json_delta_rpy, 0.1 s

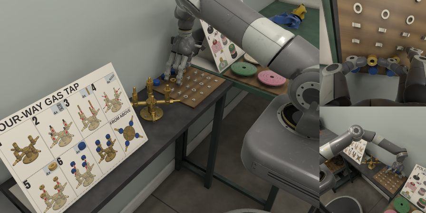R 649 -321 37, -1 3 -100, -11 99 3, 24, tips 0 -26 157, 30 97 175, 0 21 160, -30 98 175. Base. Camera 8 666 727, 49 -62 -61, -79 -62 0

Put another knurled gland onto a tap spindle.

{"arm": {"position": {"x": -3.0, "y": 3.2, "z": 12.5}, "rotation": {"roll": 0.0, "pitch": -0.1, "yaw": 2.8}, "grip": 0.06, "ring": {"ring_x": 0.0, "ring_y": -1.4, "ring_z": 0.7}}}
